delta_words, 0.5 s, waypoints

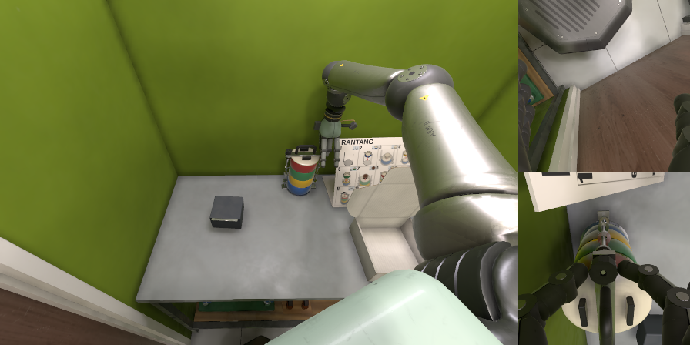R 259 547 656, 0 100 0, 5 0 -100, 26, tips 0 -24 144, 23 96 135, 0 20 146, -23 87 141. L -225 783 -62, 9 98 -20, -52 -12 -85, 126, tips 0 76 145, 23 -74 147, 0 -74 147, -23 -74 147. Base. Head -24 46. Camera 1598, 0 72 70, 100 0 0

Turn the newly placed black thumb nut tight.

R near 1 ccw 34 close 5t500502501i500507494m500498500r500515488 L right 0 cw 1 B500500500 E505500
